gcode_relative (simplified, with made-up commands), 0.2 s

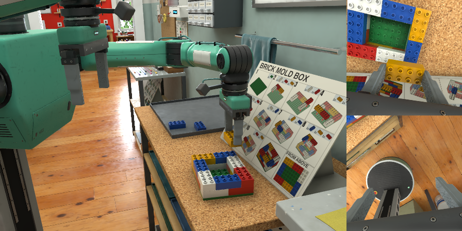R 382 -241 306, 0 0 -100, 0 -100 0, 110. L 657 9 109, -1 1 -100, -33 94 1, 62. Base. Camera 649 -786 451, -18 92 -33, 98 18 -5

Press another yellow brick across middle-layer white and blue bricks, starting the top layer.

T2 G91 G1 X-0.3 Y-2.5 Z-5.1 A-0.3 B0.0 C-1.2 S52.6
